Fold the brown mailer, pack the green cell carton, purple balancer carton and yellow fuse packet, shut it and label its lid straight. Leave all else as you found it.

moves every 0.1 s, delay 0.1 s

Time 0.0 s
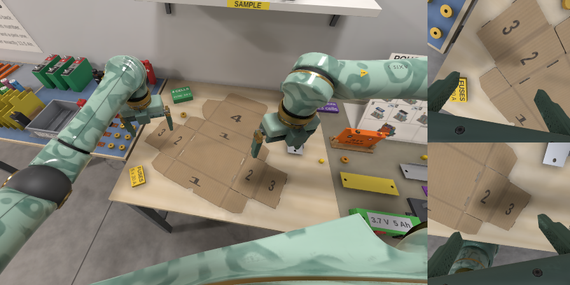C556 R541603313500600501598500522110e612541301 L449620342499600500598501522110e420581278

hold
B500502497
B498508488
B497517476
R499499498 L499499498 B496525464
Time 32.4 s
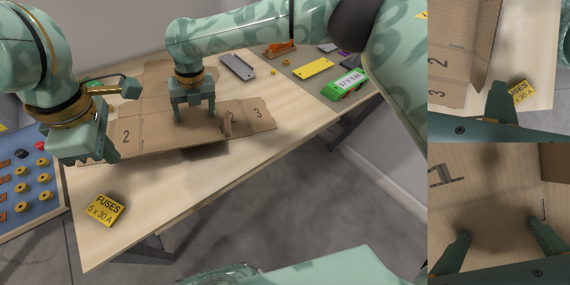C556 R486601341500600500598500522086e550525317 L451578292500600500523500403000e385521265

hold
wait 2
L500500503
hold
L499501502
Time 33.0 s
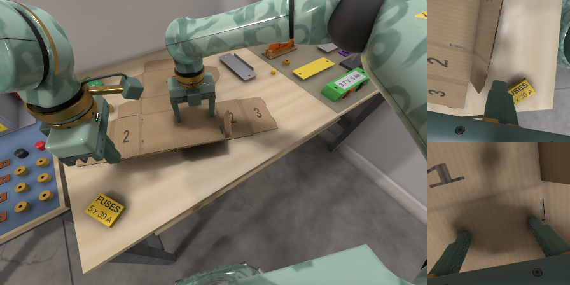C556 R486601341500600500598500522086e551525317 L451578293499600500522500403000e385521266

hold
hold
hold
R500514500 L499522502504500501500
R500515500 L498544503509500502500
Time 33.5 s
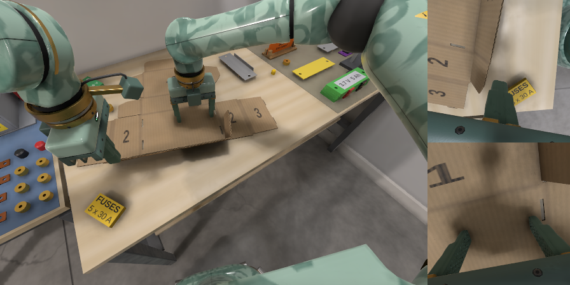C556 R486601341500600500598500522086e550525317 L451579293499600501523501403000e385523266

L496550505511500502500
R500516500 L492543508513500502500
L484526517513500502500
L477510526512500502500
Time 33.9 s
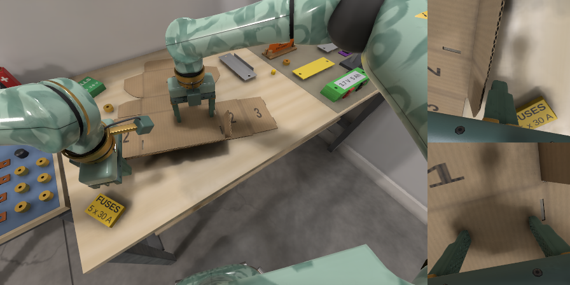C556 R486601341500600500598500522086e550525317 L448598295496598518522519404000e382536264

L479503533507499502500
L487502537
L499501537496496498500
L508500535492492495500
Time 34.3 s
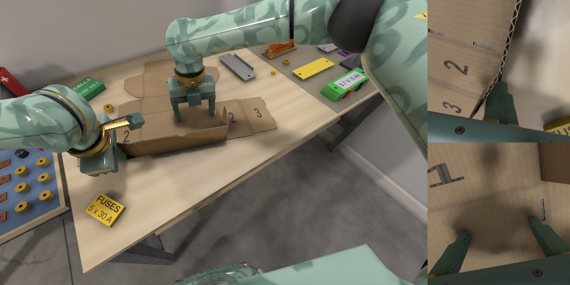C556 R486601342500600500598500522086e551525317 L441599309493597525523526406000e382538265

L517500528490490493500
L523501520489490492500
L527501512489490491500
L530501504490490490500
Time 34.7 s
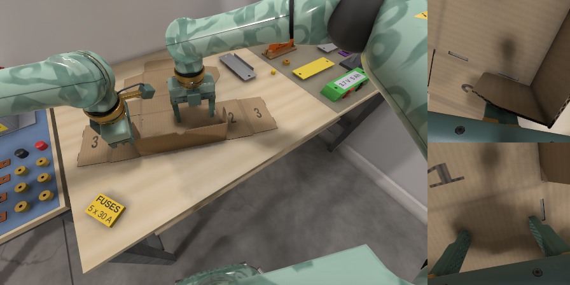C556 R486601341500600500598500522086e551525317 L449599319501600509538508408000e392538274

L532501493494489490500
L530501485498489492500
L518501489499493496500
L504500498499496499500
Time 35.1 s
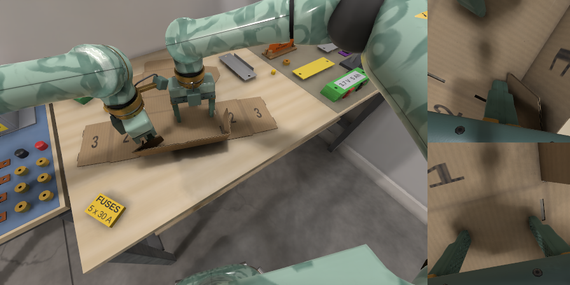C556 R486601341500600500598500522086e551525317 L462599316513599503552496415000e395538276

L493499507498493504500
L484499512497488508500
L479499512497485508500
L476498510497483507500
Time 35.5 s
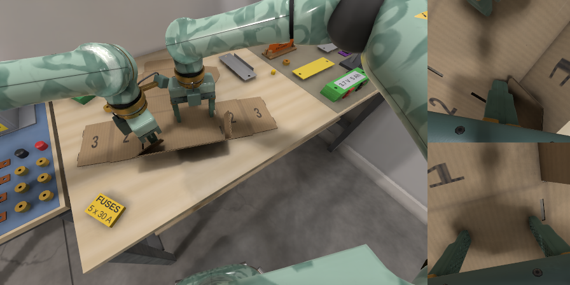C556 R486601341500600500598500522086e550525317 L458599318505600502564498423000e396534278

L475496507498482504500
L475495505499482501510
L478496507499481500508
L481497510499481500512
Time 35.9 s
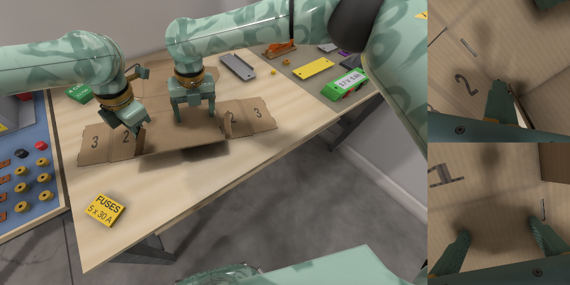C556 R486601341500600500598500522086e551525317 L448596321501600500582500443010e393531275

L485497513500482500500
L487497515500482499510
L488498517500481499500
L488498518500481499513
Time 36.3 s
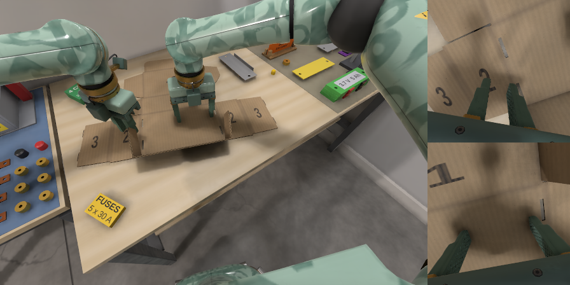C556 R486601341500600500598500522086e551525317 L442595326502600500595498469025e393529274

L489498520499482499500
L490499523499482499520
L491500527500482498500
L491501530500481498519
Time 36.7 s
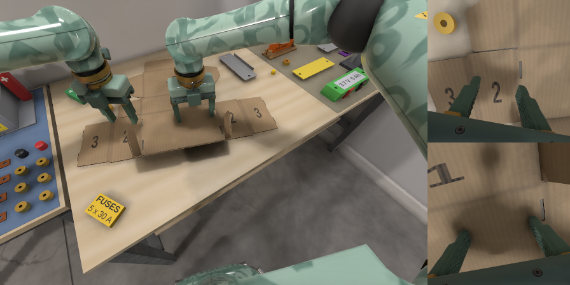C556 R486601341500600500598500522086e550525317 L437593334503600500600497497058e396529277

L491505531500482498500
L493511528501484498500
L496517518501491499500
L499521508500497500500
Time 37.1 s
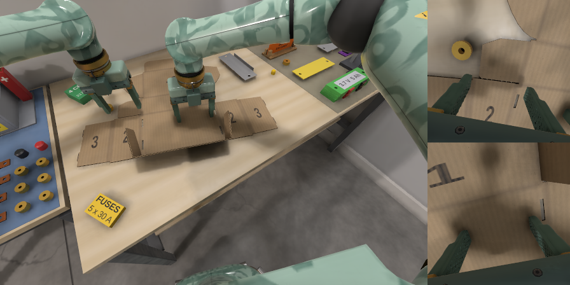C556 R486601341500600500598500522086e550525317 L434596346506600501597494522077e402532281

L501519503
L501514502
L500508501
L500508501
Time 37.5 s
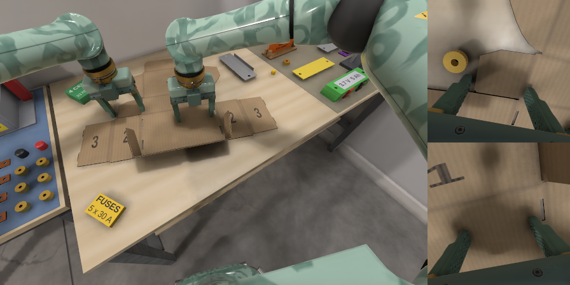C555 R486601342500600500598500522086e550525317 L434601347505600501597494523077e403535282

hold
hold
L502505502
L505503503
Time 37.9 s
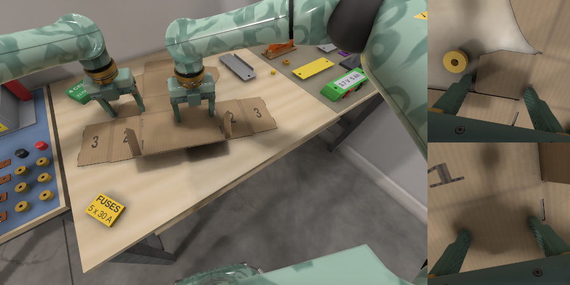C555 R486601342500600500598500522086e550525317 L434601347504600501597495523077e403534282

L506502504
L506502504
hold
L503502502
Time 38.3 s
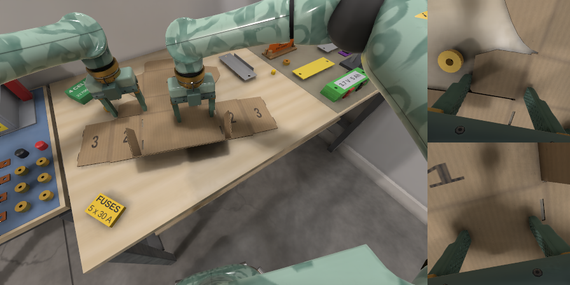C556 R486601342500600500598500522086e551525317 L436601348505600501597495523078e404534283

L503500502
L503497502
L503494502
L504492502
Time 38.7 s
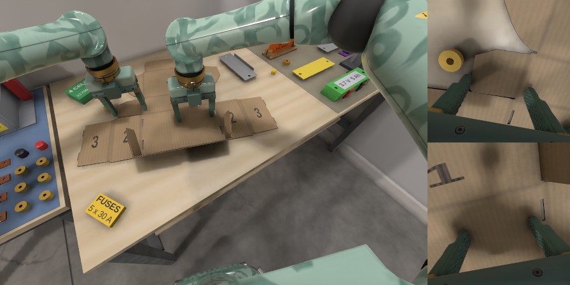C556 R486601341500600500598500522086e551525317 L436600347505600501597495523078e404534283

L505490502
L506489503
L508487503
L511486504
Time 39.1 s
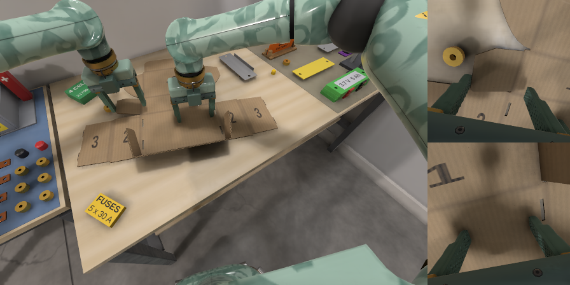C556 R486601342500600500598500522086e551525317 L437594348505600501597495523078e405531283

L513487504
L514489505
L510495504
hold
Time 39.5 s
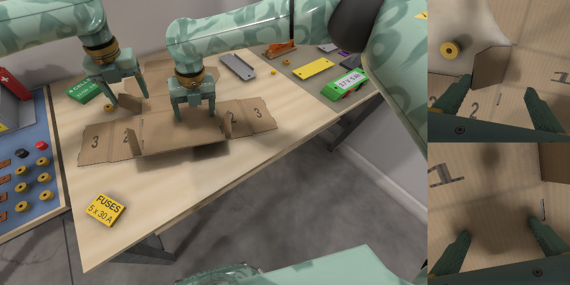C555 R486601342500600500598500522086e551525317 L441589349505600501597495523078e408528284

hold
L509498504501501495500
L514493505502500491483
L515492506503500489500
